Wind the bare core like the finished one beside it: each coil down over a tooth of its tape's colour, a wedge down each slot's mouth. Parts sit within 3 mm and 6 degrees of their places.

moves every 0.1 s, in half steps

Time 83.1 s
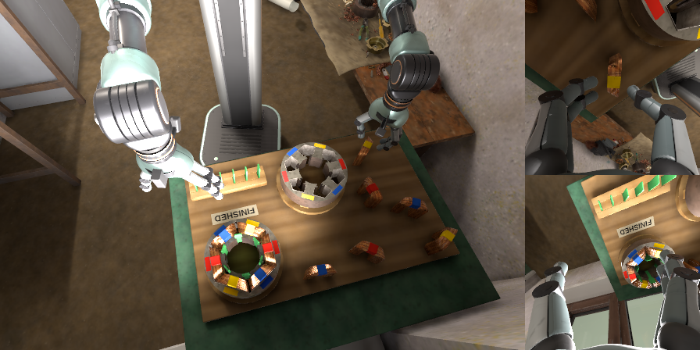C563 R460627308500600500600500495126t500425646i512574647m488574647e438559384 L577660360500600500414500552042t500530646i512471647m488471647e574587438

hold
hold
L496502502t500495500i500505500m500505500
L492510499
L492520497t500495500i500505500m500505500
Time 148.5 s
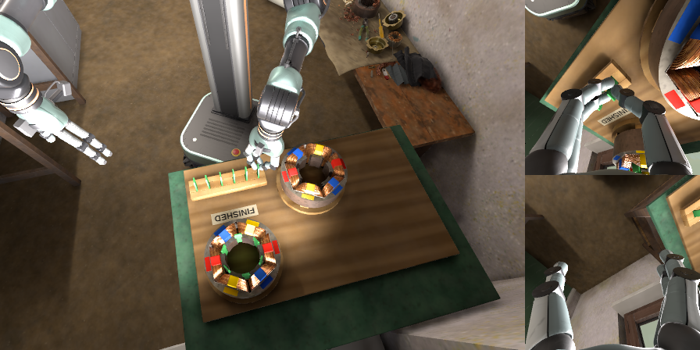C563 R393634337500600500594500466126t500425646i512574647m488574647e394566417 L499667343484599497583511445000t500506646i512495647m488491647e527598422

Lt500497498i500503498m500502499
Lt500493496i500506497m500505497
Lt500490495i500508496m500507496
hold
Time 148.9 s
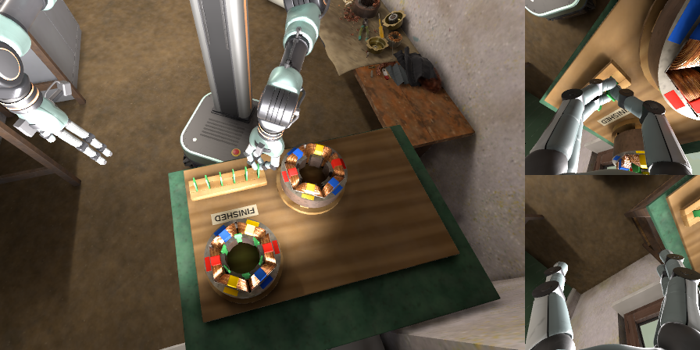C563 R393634337500600500594500466126t500425646i512574647m488574647e394566417 L499667343484599497583511445000t500504644i512497646m488492646e527598422

Li500507497
Lt500492496m500507497
hold
L500494502
L500486502
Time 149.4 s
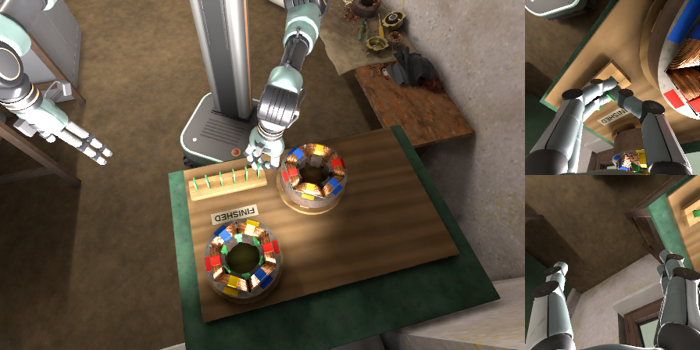C563 R393634337500600500594500466126t500425646i512574647m488574647e394566417 L499667343484599496583511445000t500504644i512497646m488492646e527598422

L500468504
L500446504
L504430502500486500500
L508426499502462500500
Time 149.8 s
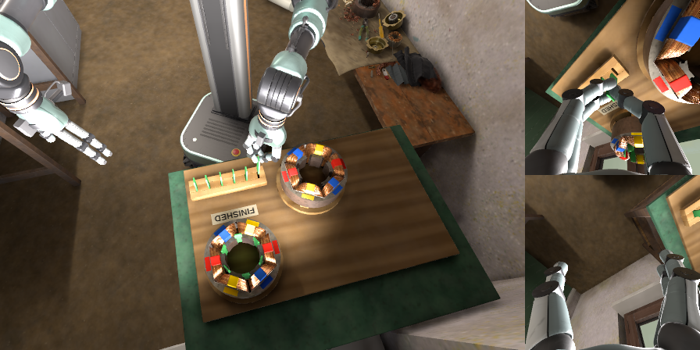C563 R393634337500600500594500466126t500425646i512574647m488574647e394566417 L500655343485599495587511451000t500504644i512497646m488492646e531597422

L516432498502446500500
L523438494500442500500
L533448489500444498500
L542458486502444498500
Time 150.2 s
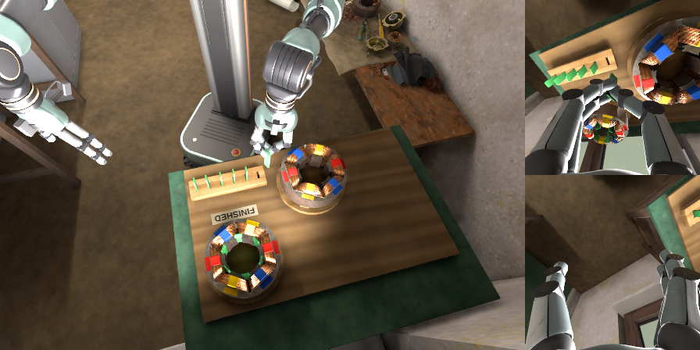C563 R393634337500600500594500466126t500425646i512574647m488574647e394566417 L506643341489599490599510491000t500504644i512497646m488492646e540592421

L548470483502444500500
L552478481502442500500
L563486478502436498500
L571492473500430498500
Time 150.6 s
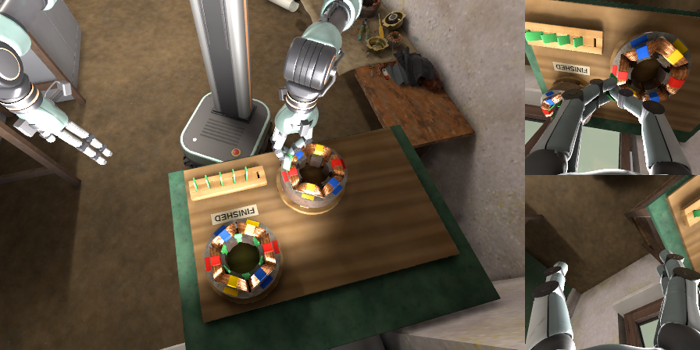C563 R393634337500600500594500466126t500425646i512574647m488574647e394566417 L518640336495599488593509535000t500504644i512497646m488492646e547586418

L577498472500424498500m500508497
L579500470502420500500
L571508475502428500500
L552518481500446500500
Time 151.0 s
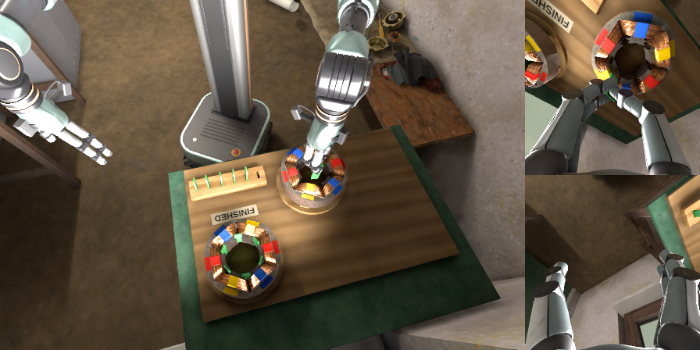C563 R393634337500600500594500466126t500425646i512574647m488574647e394566417 L534641329501599488562509578000t500504644i512497646m488492646e550581415

L529522491500466498500
L510524499500484498500
L500520502
L498512502
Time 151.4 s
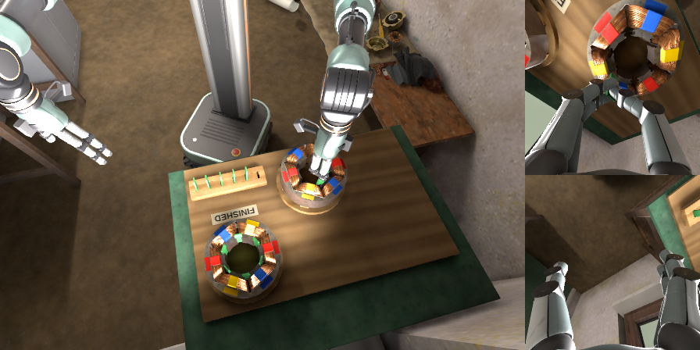C563 R393634337500600500594500466126t500425646i512574647m488574647e394566417 L537646328503599488553508584000t500504644i512497646m488492646e548583414

L500504502
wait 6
L498496504
hold
hold
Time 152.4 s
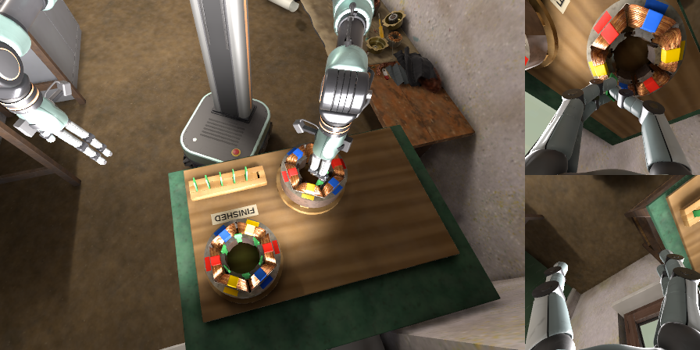C563 R393634337500600500594500466126t500425646i512574647m488574647e394566417 L536647328503599488554508584000t500504644i512497646m488492646e547583414

hold
L502498504
L501500506
L501504506
L500506504
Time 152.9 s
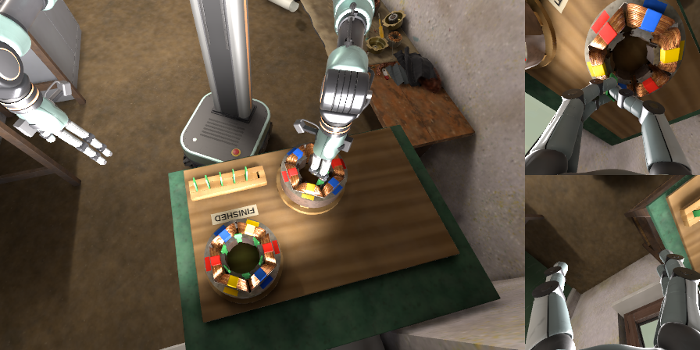C563 R393634337500600500594500466126t500425646i512574647m488574647e394566417 L537648329503599488554508584000t500504644i512497646m488492646e548583414

L500508502
L498506502
L498504502
hold
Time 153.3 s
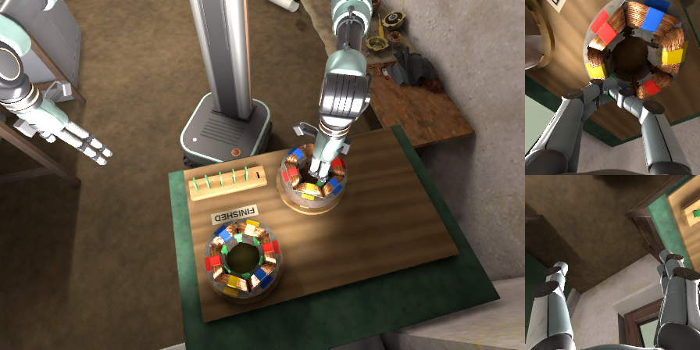C563 R393634337500600500594500466126t500425646i512574647m488574647e394566417 L537650329503599488554508584000t500504644i512497646m488492646e547584414

hold
Lt500493497m500508496
L500498504
L498508502500498498500
L496520502
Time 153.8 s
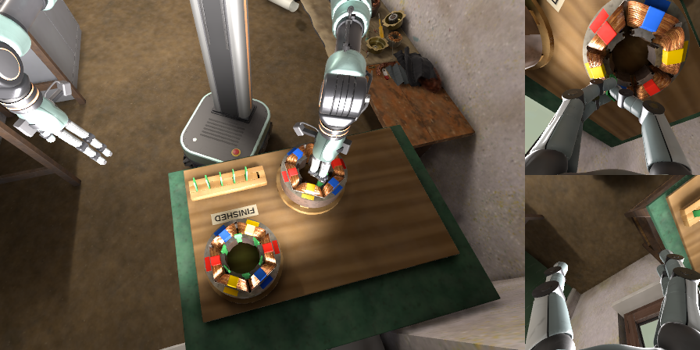C563 R393634337500600500594500466126t500425646i512574647m488574647e394566417 L537650329504599488553508584000t500505645i512498645m488492646e546584414

L496532502500498498500
L498538504
L498532504
L498522504
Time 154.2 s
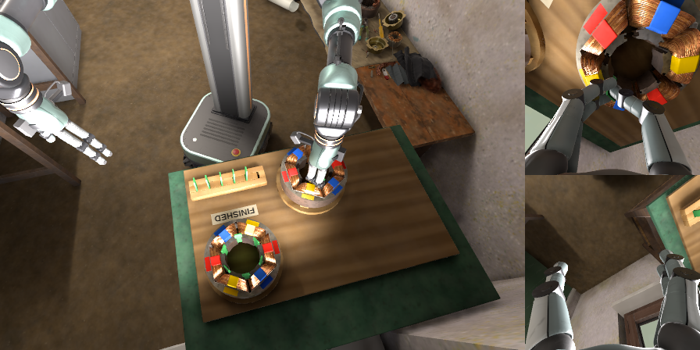C563 R393634337500600500594500466126t500425646i512574647m488574647e394566417 L536658328505599489553507585000t500505645i512498645m488492646e542587414

L500514504
L500508504
Lt500494497i500505498m500507497
Lt500493496i500506497
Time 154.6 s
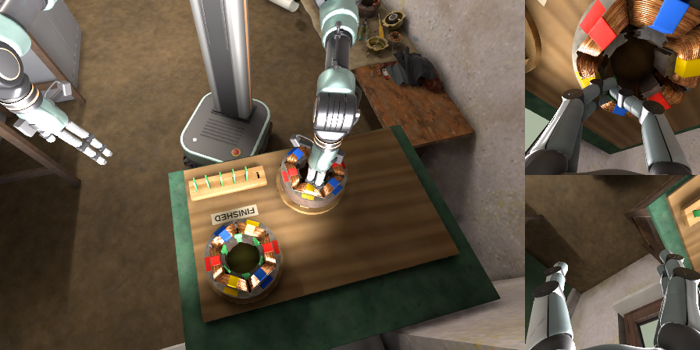C563 R393634337500600500594500466126t500425646i512574647m488574647e394566417 L537660328505599489553507585000t500505645i512497646m488492645e541588414

Lm500508497
hold
Lt500494498i500505498m500506498
L498496502t500498499i500501499m500502499
L498492502t500501500i500499500m500499500
L498480504t500502500i500498500m500498500
L496468504t500503500i500497500m500496500
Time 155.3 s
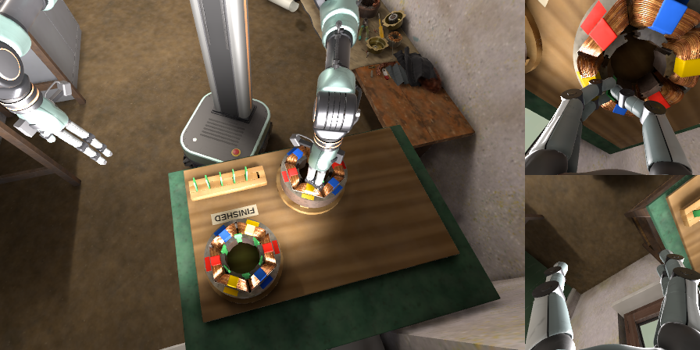C563 R393634337500600500594500466126t500425646i512574647m488574647e394566417 L536659329505599489553507585000t500506645i512496646m488491646e541588414

L481462506502500502500t500504500i500496500m500496500
L461464512502500504500t500510500i500488500m500491500
L430474517503500506500t500510501i500489501m500494501
L403486522505500509500
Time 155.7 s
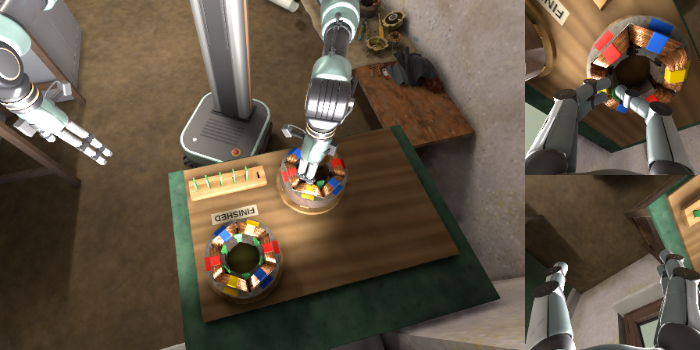C563 R393634338500600500594500466126t500425646i512574647m488574647e394566417 L528653331502600490552507585012t500515645i512487646m488484646e541588415

L389492525505500511500
L387496525505500513500i500498500
L391500525505500513500
L399506524505500511500i500499500
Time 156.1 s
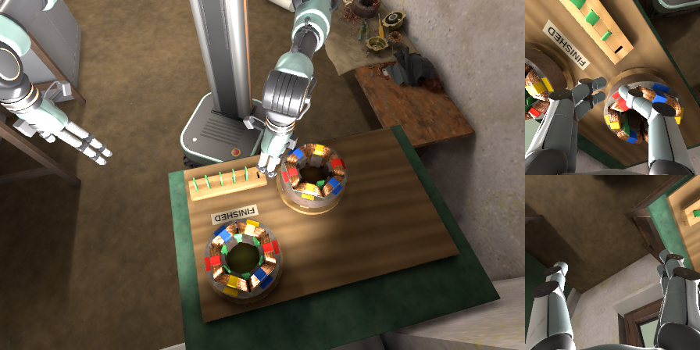C563 R392634337500600500594500466126t500425646i512574647m488574647e394566417 L505652336494600494552509585018t500518646i512483646m488483647e530595416

L420516520505500509500
L436524516503500506500
L463530510502500504500
L481528506502500504500
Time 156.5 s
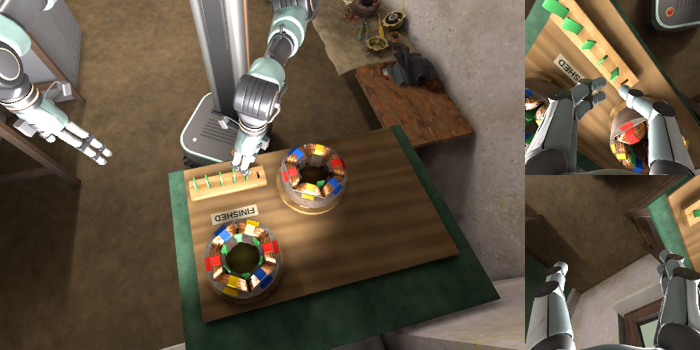C563 R392634337500600500594500466126t500425646i512574647m488574647e394566417 L491658339489599497551508585018t500518646i512483646m488483647e519599418

L494518503
L498510502
hold
hold
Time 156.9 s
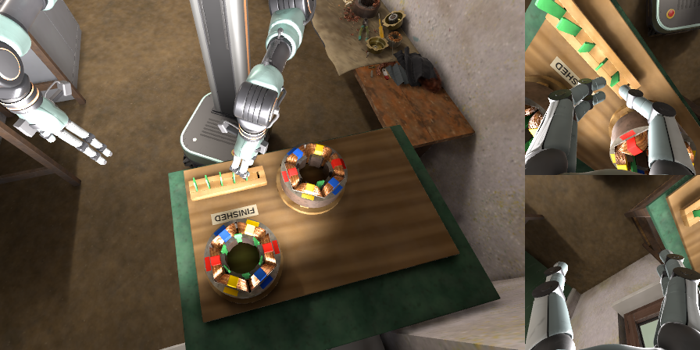C563 R393634337500600500594500466126t500425646i512574647m488574647e394566417 L490661339488599497551509586018t500518646i512483646m488483647e518599417

hold
L500504504500496500500t500494500i500504500m500505500
L502510504500494500500
L502518504500494500500t500494500i500504500m500505500
L500522504t500494500i500505500m500506500
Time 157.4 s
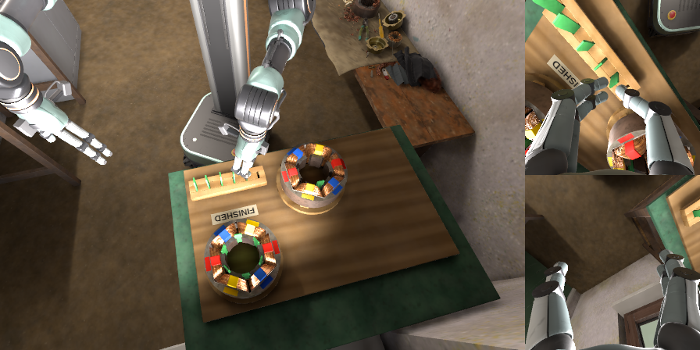C563 R393634337500600500594500466126t500425646i512574647m488574647e394566417 L490663339488599497548509587009t500512646i512486646m488487647e518600418

L500520504t500495500m500505500
L500514502t500494500i500505500m500506500
Li500505500m500506500
L500500502i500505500
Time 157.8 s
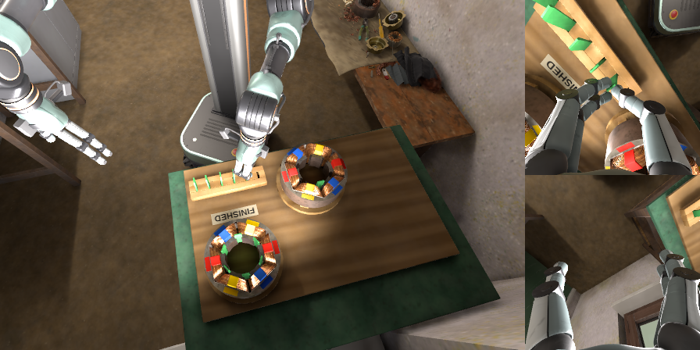C563 R393634337500600500594500466126t500425646i512574647m488574647e394566417 L490667339488599497548508587000t500506646i512491647m488493647e517600418

Lt500497499i500501499m500502499
Lt500493497i500504498m500503498
Lt500490494i500506496m500506496
L498498502t500490494i500508496
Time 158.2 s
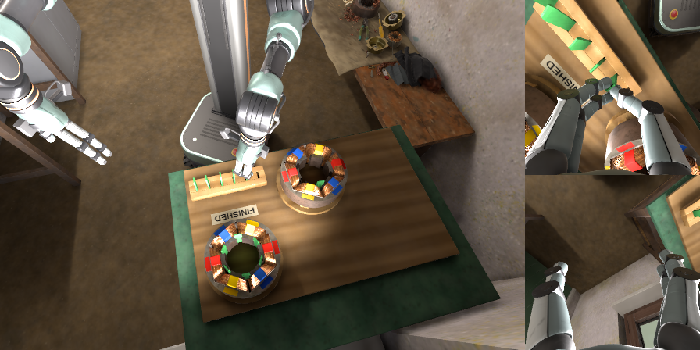C563 R393634337500600500594500466126t500425646i512574647m488574647e394566417 L491667339488599497548509587000t500504645i512491646m488496646e517600418

Lt500490495i500509496m500507497
Lt500491496
L500492502
L500486502
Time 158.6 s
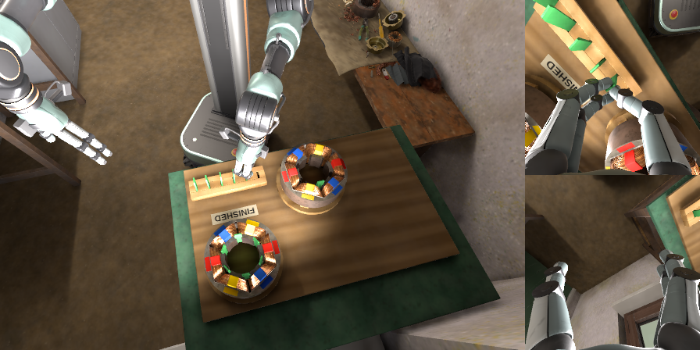C563 R393634337500600500594500466126t500425646i512574647m488574647e394566417 L490667339488599497548509587000t500504645i512492646m488497645e517600418

L500466502
L500440504
L504420502498506500500
L510416503500516500500
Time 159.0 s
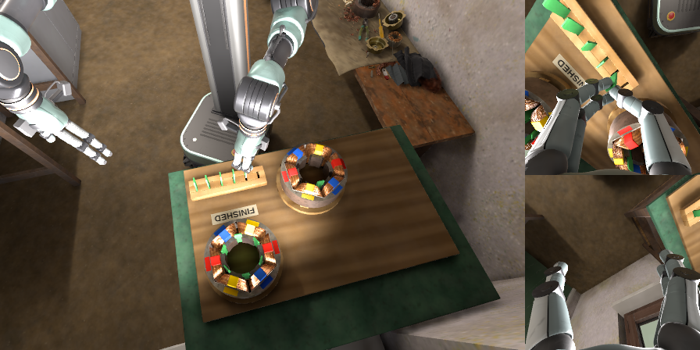C563 R393634337500600500594500466126t500425646i512574647m488574647e394566417 L491656339488599496549509587000t500504645i512492646m488497646e520599418

L520420504500524500500
L528432503500524500500
L540442502500524500500
L552454503502524500500
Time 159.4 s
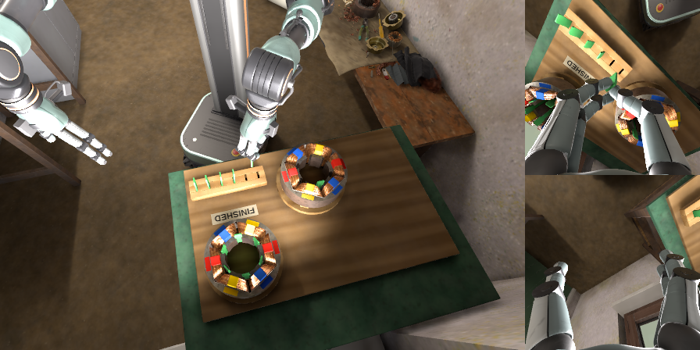C563 R393634337500600500594500466126t500425646i512574647m488574647e394566417 L497641339487599498563509577000t500504645i512492646m488497646e529595415

L564470505500526500500
L574482506500526500500
L586492507500528500500
L596498506500532500500
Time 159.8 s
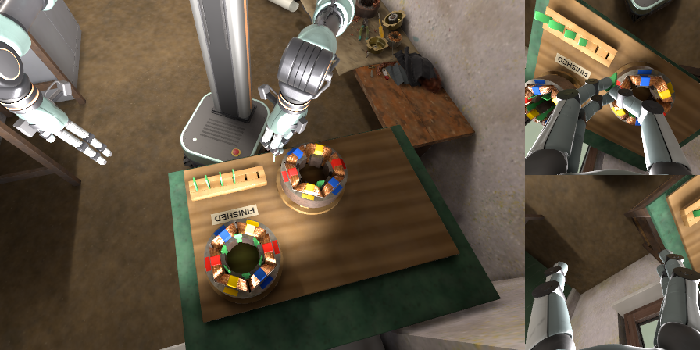C563 R393634337500600500594500466126t500425646i512574647m488574647e394566417 L512637340487599501577509563000t500504645i512492646m488497646e544586415

L584512505500530500500
L554528504500522500500
L524536502500510498500
L506534503500504498500
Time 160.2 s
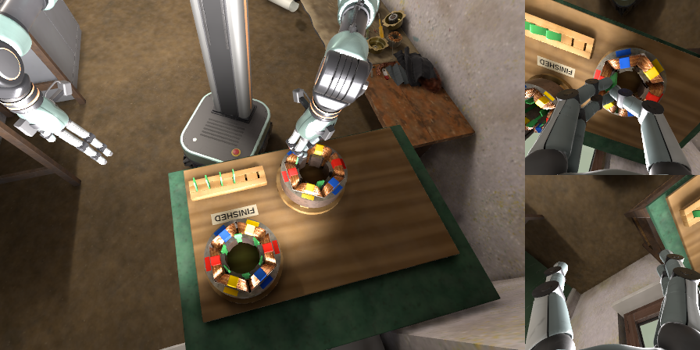C563 R393634337500600500594500466126t500425646i512574647m488574647e394566417 L525643340488599504586509550000t500504645i512492646m488497646e550582416

L498524502
L498514504498500500500
hold
hold
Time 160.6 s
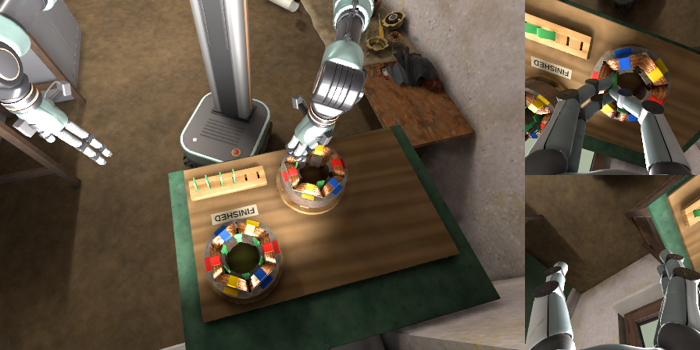C563 R392634337500600500594500466126t500425646i512574647m488574647e394566417 L525647340488599503587509549000t500504645i512492646m488497646e549583416

hold
hold
L500498502500504498500
L502498502500506498500
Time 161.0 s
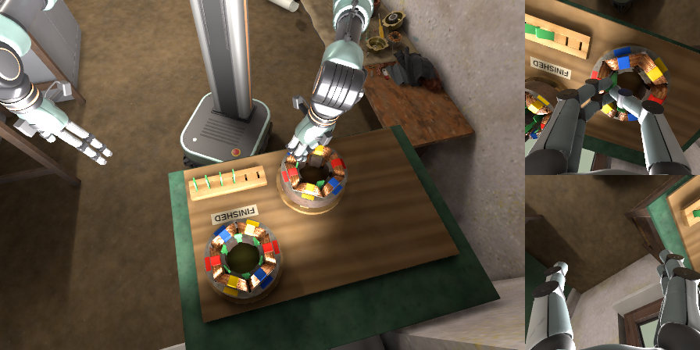C563 R393634337500600500594500466126t500425646i512574647m488574647e394566417 L526647340489599504588508547000t500504645i512492646m488497646e549583416

L502496504500506498500
L502496504500504498500
hold
L500498502500502500500
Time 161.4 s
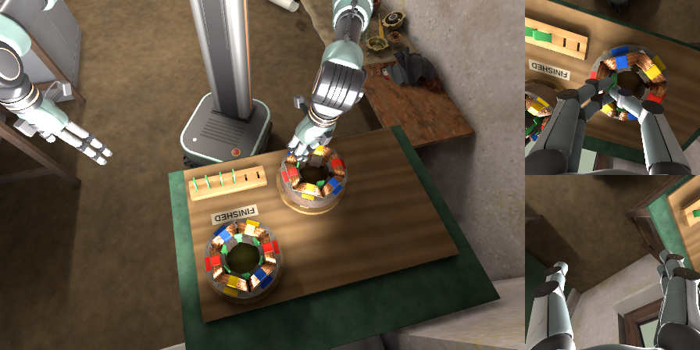C563 R393634337500600500594500466126t500425646i512574647m488574647e394566417 L526647340490599504589507545000t500504645i512492646m488497646e548583416

Lt500492496i500510496
hold
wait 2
L498498502
L498502502
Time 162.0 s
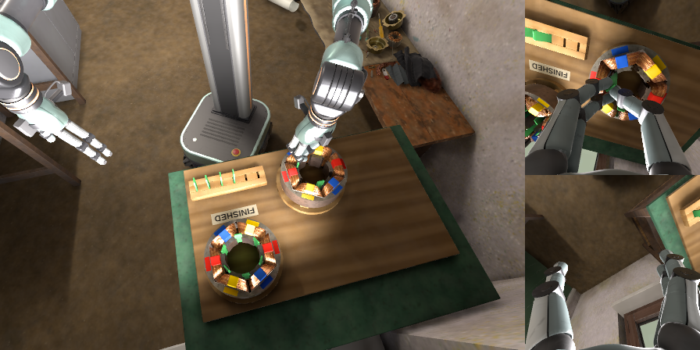C563 R393634337500600500594500466126t500425646i512574647m488574647e394566417 L526647340490599504589507545000t500504645i512492646m488497645e548583416

L498506502
L500508502
L500508502
hold
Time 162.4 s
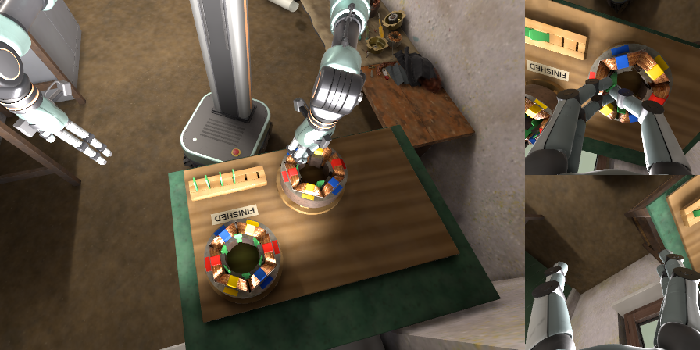C563 R393634337500600500594500466126t500425646i512574647m488574647e394566417 L526649340490599504589507545000t500504645i512492646m488497645e547584416

hold
hold
L498510504500500498500
L498524504
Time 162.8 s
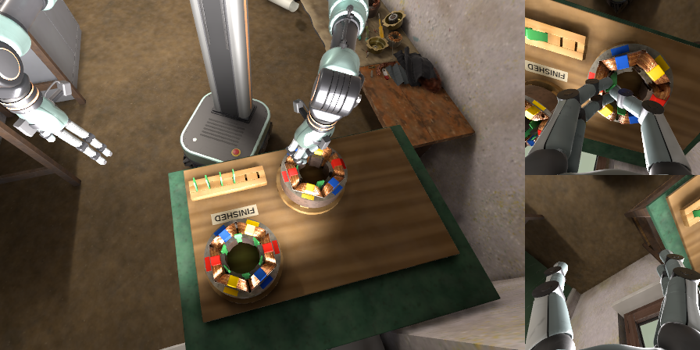C563 R393634337500600500594500466126t500425646i512574647m488574647e394566417 L526651340490599505589507545000t500504645i512492646m488497645e546585416

L498534504
L500536504
L500532504
L498524502
